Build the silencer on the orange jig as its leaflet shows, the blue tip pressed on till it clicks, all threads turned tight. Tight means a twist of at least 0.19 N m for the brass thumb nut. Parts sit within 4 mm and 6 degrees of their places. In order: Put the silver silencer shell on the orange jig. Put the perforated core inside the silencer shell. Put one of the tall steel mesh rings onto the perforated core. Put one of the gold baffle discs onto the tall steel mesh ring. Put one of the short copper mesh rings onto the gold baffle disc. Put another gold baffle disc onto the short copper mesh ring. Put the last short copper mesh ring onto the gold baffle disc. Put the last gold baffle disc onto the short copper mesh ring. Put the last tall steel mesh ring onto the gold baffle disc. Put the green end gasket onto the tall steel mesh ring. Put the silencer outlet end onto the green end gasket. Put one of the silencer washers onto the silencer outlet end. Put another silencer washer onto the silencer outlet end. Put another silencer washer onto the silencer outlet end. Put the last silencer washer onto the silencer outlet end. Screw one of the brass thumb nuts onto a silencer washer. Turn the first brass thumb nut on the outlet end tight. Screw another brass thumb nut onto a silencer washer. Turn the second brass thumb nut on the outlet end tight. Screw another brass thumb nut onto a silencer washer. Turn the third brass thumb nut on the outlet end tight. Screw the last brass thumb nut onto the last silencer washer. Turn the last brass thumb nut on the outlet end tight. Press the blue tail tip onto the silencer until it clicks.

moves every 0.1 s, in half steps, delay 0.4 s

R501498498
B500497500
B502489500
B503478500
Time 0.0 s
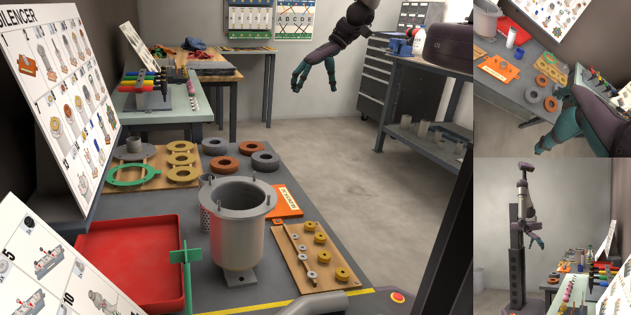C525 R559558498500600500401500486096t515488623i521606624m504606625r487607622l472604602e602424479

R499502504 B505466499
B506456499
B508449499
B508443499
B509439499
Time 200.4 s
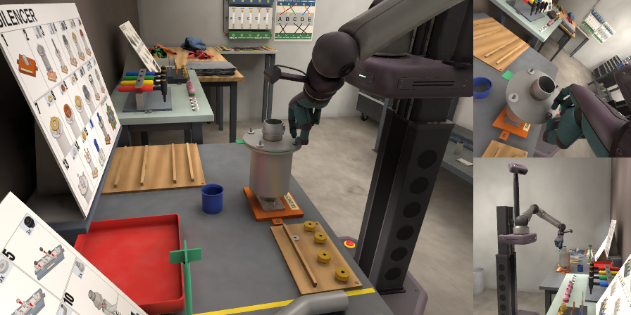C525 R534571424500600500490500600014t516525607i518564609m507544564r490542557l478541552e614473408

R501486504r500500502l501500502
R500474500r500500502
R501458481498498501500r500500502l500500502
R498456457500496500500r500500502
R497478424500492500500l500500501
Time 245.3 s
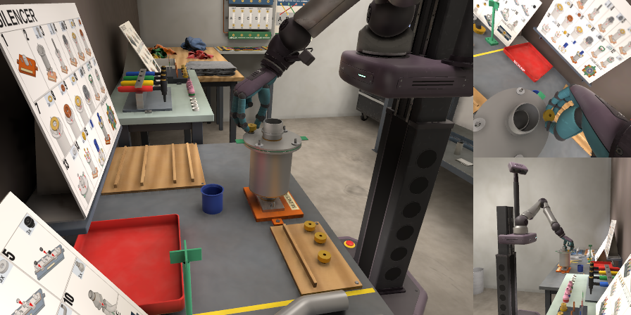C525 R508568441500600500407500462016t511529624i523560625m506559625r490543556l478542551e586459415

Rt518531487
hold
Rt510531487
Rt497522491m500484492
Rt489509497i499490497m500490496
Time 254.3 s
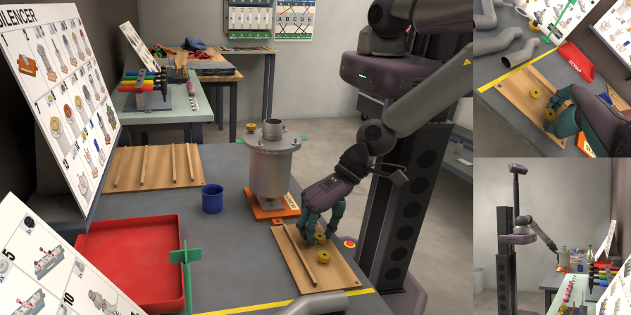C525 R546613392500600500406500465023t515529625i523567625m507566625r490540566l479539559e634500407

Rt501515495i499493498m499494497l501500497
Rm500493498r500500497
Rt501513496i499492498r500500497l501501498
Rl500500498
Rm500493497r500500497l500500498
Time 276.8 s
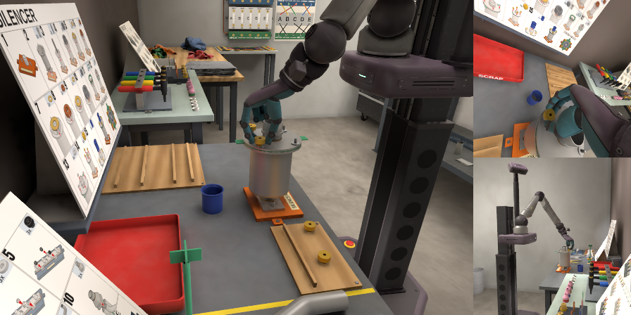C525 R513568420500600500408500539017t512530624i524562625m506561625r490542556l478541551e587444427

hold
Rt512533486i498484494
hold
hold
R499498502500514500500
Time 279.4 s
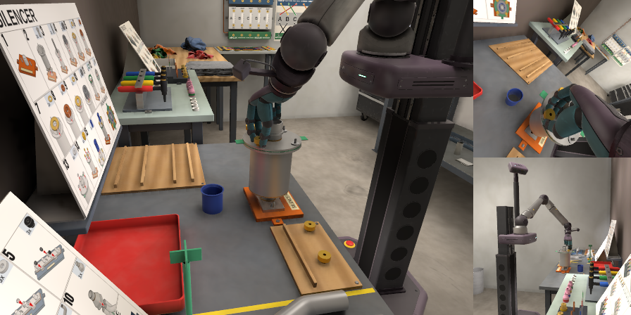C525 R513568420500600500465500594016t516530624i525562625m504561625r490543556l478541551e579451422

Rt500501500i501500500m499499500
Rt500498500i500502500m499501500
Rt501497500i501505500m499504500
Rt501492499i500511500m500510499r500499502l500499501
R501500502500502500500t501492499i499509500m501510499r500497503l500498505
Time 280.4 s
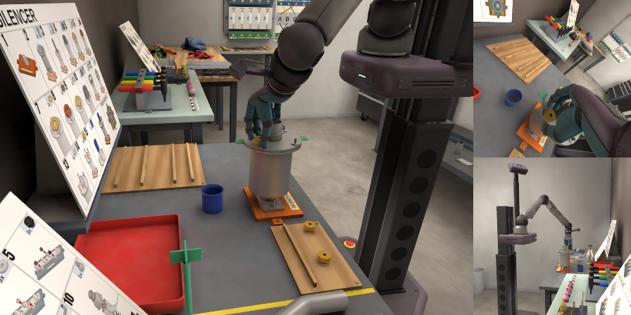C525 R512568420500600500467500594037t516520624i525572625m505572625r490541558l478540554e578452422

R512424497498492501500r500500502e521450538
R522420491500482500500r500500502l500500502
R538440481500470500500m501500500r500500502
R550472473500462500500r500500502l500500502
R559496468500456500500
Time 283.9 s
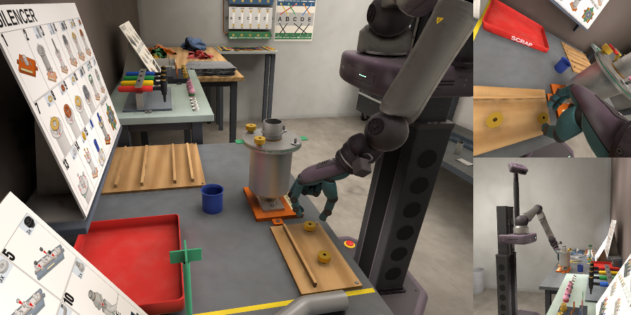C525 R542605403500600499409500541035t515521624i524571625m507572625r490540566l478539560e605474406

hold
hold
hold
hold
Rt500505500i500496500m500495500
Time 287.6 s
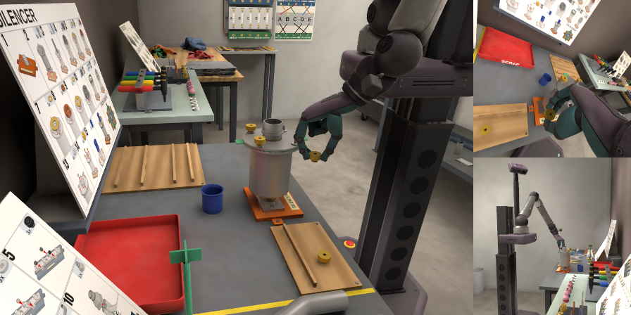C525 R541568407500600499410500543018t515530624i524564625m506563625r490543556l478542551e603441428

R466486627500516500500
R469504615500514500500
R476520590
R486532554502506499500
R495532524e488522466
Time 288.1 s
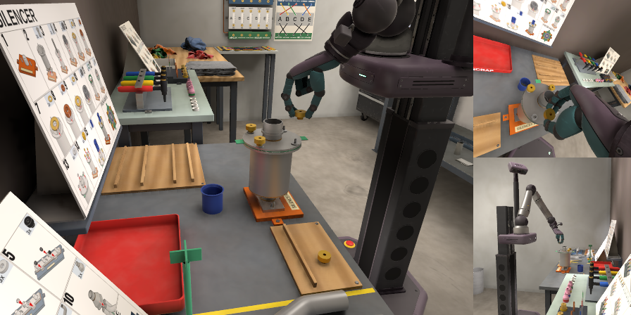C525 R534553428500600499414500551018t515530624i524564625m506563625r490543556l478542551e601429445

Re491516476
R501508504
hold
hold
hold
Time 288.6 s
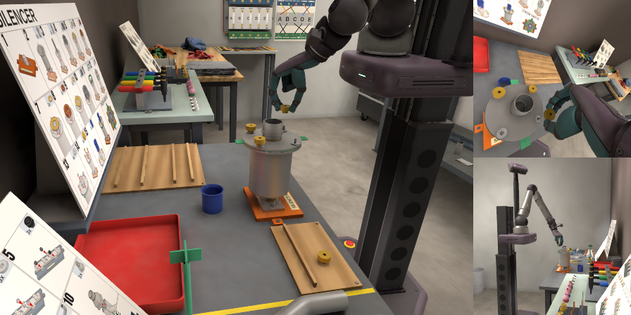C525 R530557445500600500417501556018t515530624i524564625m506563625r490543556l478542551e598430443

hold
hold
hold
R501500502
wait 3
R502508499
R501518498
R501524498
R502526499
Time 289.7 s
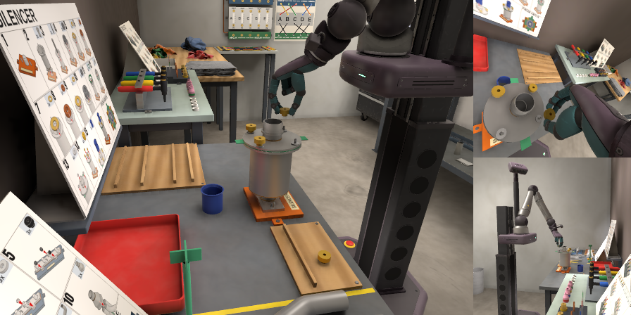C525 R530559445500600500418500557018t515530624i524564625m506563625r490543556l478542551e597431442

R501520502
R501516502
R501512502
R501510502
R501508502
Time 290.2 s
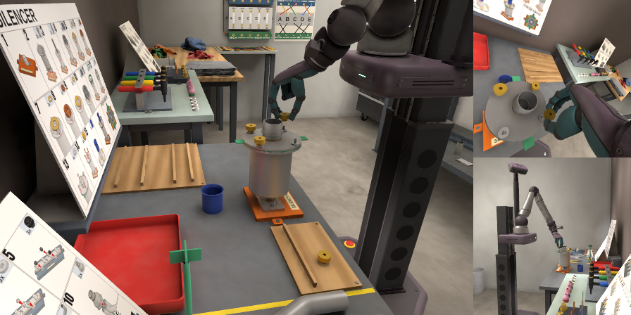C525 R530562444500600500418500557018t515530624i524564625m506563625r490543556l478542551e597433437

R501508502
R501508502
R501508502
Rt500512497i498492497m500494498
hold
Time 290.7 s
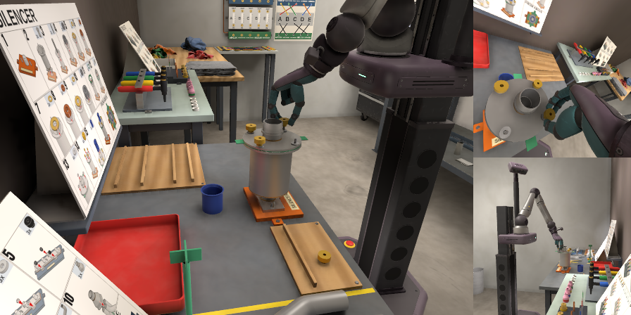C525 R530565444500600500418500557018t515530624i524564625m506563625r490543556l478542551e597436434

hold
Rt501510498i499495499m500495499
Rt501504500i500498500m500498500
Rt501499500i500501500m500501500
Rt501497500i500503500m500503500
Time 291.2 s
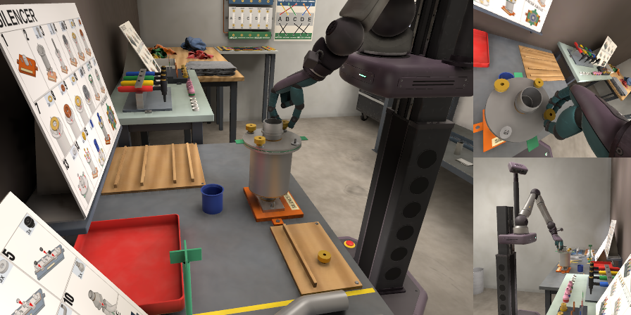C525 R530567444500600500418500557018t514529624i523563625m506563625r490543556l478542551e596438432

Rm500503499
Ri500502500
Rm500502500r500500501l500500501
Ri500501500m500502500r500500503l500499503
R502500508i500501500r500499504l501497504
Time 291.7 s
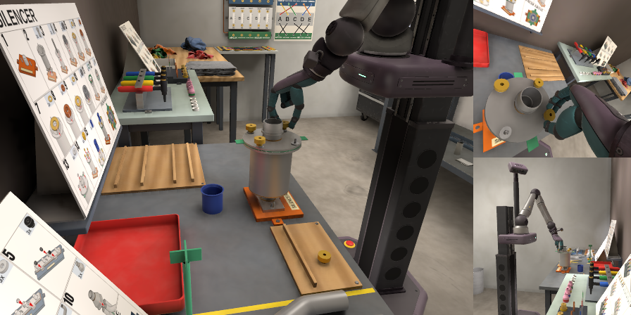C525 R530567444500600500418500557022t514527624i523565625m506564626r490543556l478542551e596438432

R499498534i500501500r500498507l500499504
R492498552t501499500r500499504l500499502
R470498517r500501503l500500502
R454498463r500500502e461502503
R482500424t502504499l501500502e481498506
R526500426t508507499e516494506
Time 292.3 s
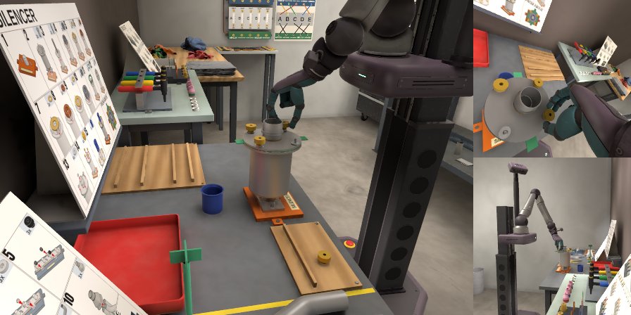C525 R530567446500600500418500557027t514526624i523567625m506568625r490541561l478539555e597438432

R566500485t506507499r500499501l500500502e548490507
R577498549t501502500l500500502e556490507
R533498584t499499500r500500501e527500499
R479500577498500501500t499499501m499494499e485508492
R436500516
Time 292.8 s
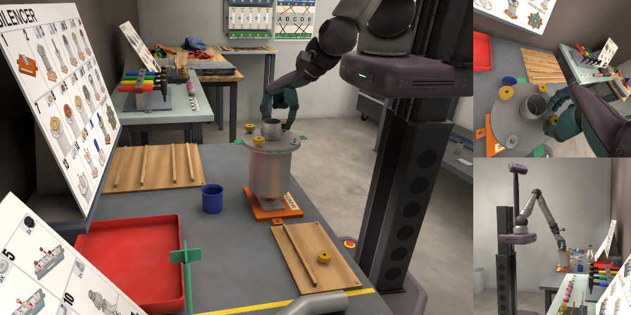C525 R526567440501600500418500557029t515524624i523568625m506568625r490541565l479539557e594438432

R426500455
R471500423m500501500
R527500428t506503500m500501500
R569500486t506505499
R577498549t501501499
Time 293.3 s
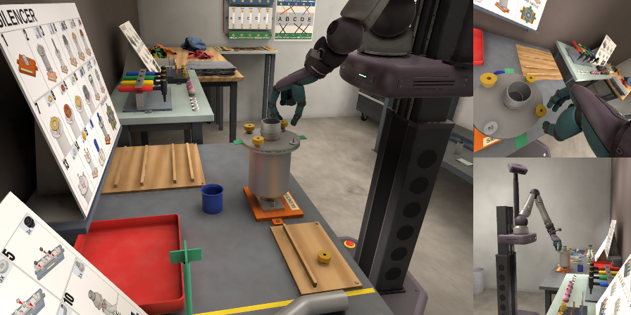C525 R530567450500600499418500557028t515525624i523568625m506568625r490540566l478539559e596438432

R530498583
R476500576t499499500m499493498
R436500516
R427500457m500499500e433502505
R472500425
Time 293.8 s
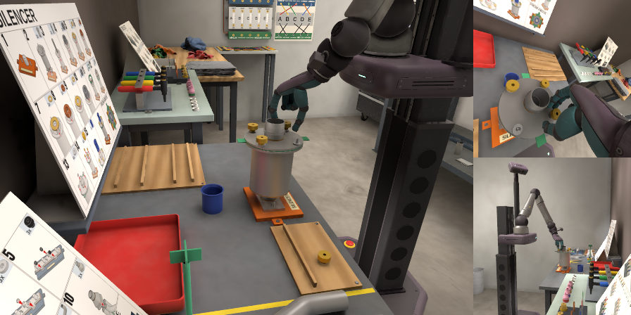C525 R532567442500600499417500556030t516526624i523568625m507574627r490540566l478539559e598437433

R527500428t506503500
R569500486t506505500m500501500
R577498549t502502500
R531498585t500501500
R477498578t499500500m499493498
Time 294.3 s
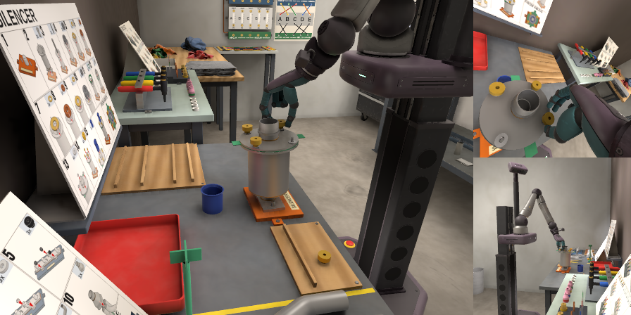C525 R525567444500600499417501556032t510521624i523568625m506568625r490540566l478539559e592438433

R437500518m500497499
R426500455m500499500
R473500422
R527500428t506503500e509492508
R567500487t507505500
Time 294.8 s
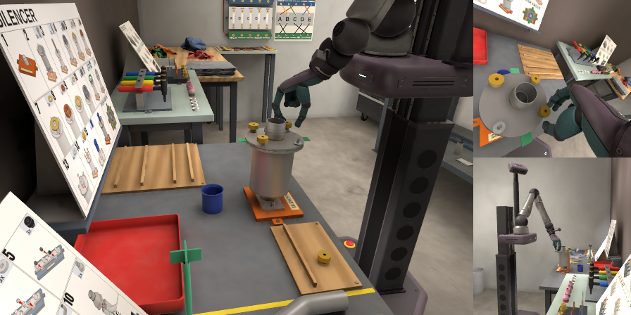C525 R533567449500600499417500556028t515526624i524568625m506569625r490540566l478539559e598437432

R575498549t502501500
R530498583
R479500577t499500500
R437500518t499500500
R429500456
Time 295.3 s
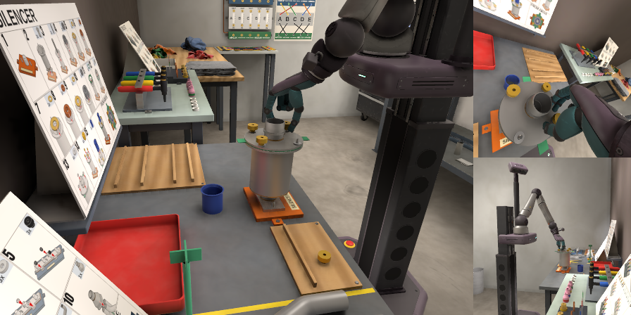C525 R529567439500600499417500556030t515525624i523568625m507571626r490540566l478539559e595437433

R473500422
R527500428t506503500
R567500487t506505500e540490507
R575498549t501501500
R530498583
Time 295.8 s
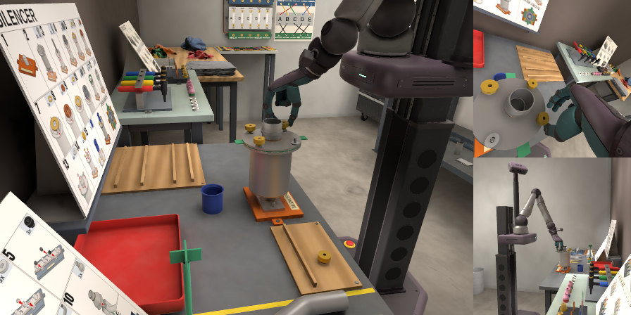C525 R527567448500600500417500556030t510523624i523568625m506568625r490540566l478539559e593437433

R479500577
R437500518
R427500457
R473500422
R527500428t506503500
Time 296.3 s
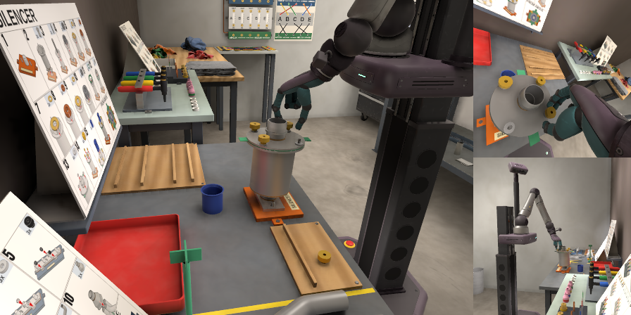C525 R534567445500600499417500556030t515526624i524570625m506570626r490540566l478539559e598436434

R569500486t507505500e542490509
R575498549t502501500
R530498583t500501500
R477500578t499500500
R436500516
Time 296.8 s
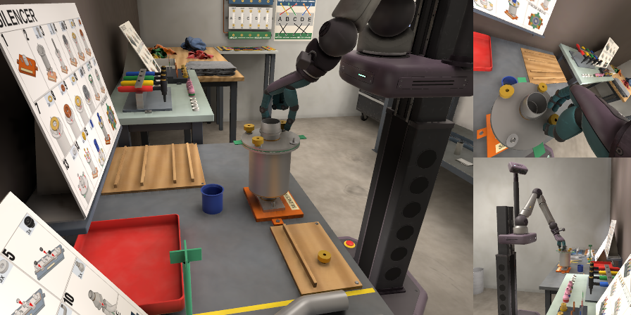C525 R526567440500600499417500556029t514524624i523568625m506568625r490540566l478539559e592437433

R429500456
R473500422
R527500428t506503500
R567500487t506505499
R577498549t501501500e550488508
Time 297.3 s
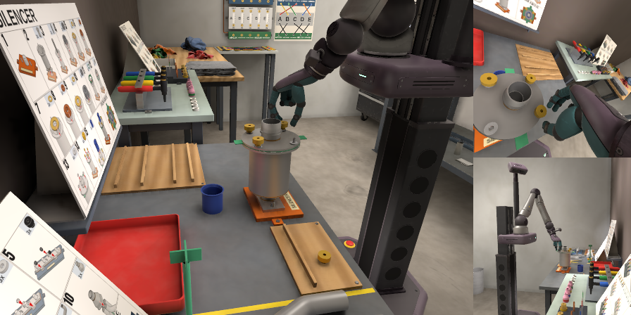C525 R529567450500600499417500556028t515525624i523568625m506568625r490540566l478539559e594437433

R533498584
R477500578
R437500518
R426500455
R473500422
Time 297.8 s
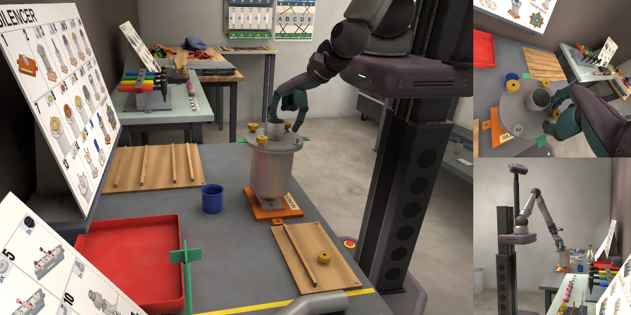C525 R532567441500600499417500556030t516526624i523568625m507573626r490540566l478539559e596436434

R527500428
R569500486t506505499
R577498549t501502500
R531498585e523496502
R477500578t499500500
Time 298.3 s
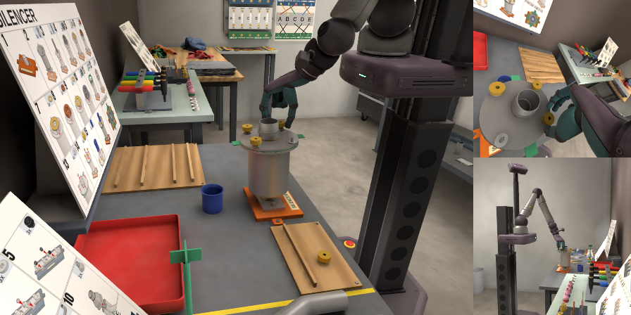C525 R525567443500600499417501556032t511521625i523568625m506568625r490540566l478539559e590437434

R437500518
R427500457
R474500424
R527500428t507503500
R569500486t507505500
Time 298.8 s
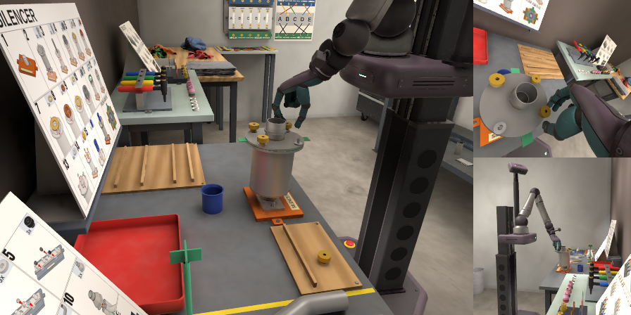C525 R533567449500600499417500556028t515526624i524568625m506568625r490540566l478539559e596436434

R575498543t501501500
R532500553
R484502530e483504499
R466502506m500496499
Rm500499500
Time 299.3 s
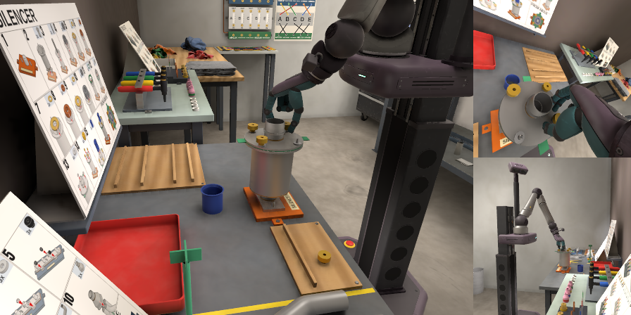C525 R529567439500600499417500556030t516525624i523568625m507572626r490540566l478539559e592436434

hold
Rm500501500
hold
hold
R499498532
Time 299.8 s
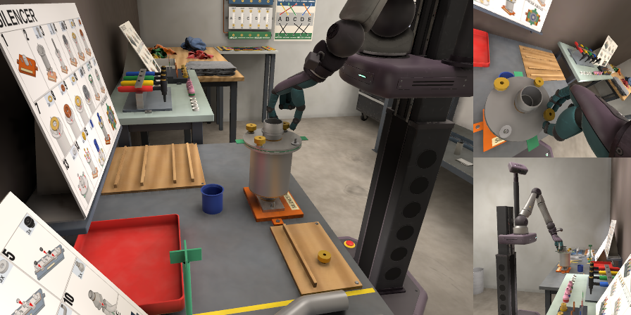C525 R530568445500600499417500556027t515526624i524568625m506568625r490540566l478539559e592436434

R494496550
R472496519
R456498463
R481500426t501505499
R526500426t507507500
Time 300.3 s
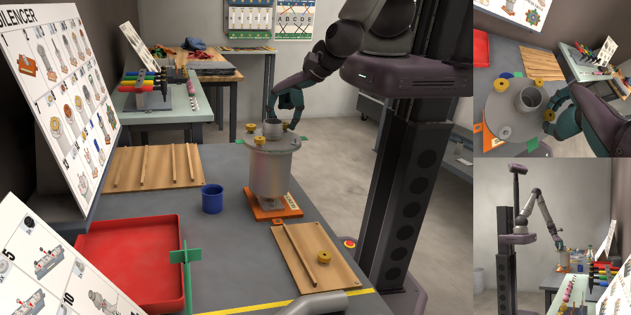C525 R529567445500600499417500556028t515525624i523568625m506569625r490540566l478539559e592436434

R566500485t507509499
R576498547t502502500e548488507
R532498582t500499500
R479500577m499493499
R437500518
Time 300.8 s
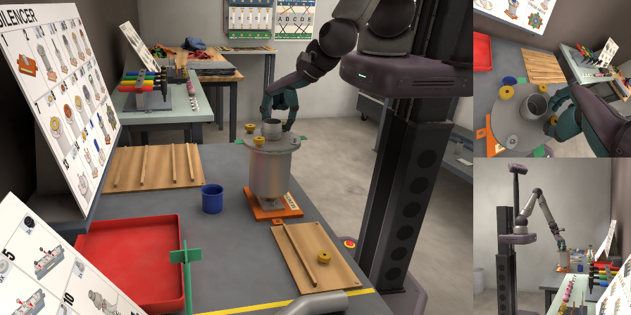C525 R526567440500600499417500556029t514525624i523568625m506569625r490540566l478539559e590437434

R426500455m500499500
R471500423m500501500
R527500428
R569500486t506505500
R577498549t501501500e550488508
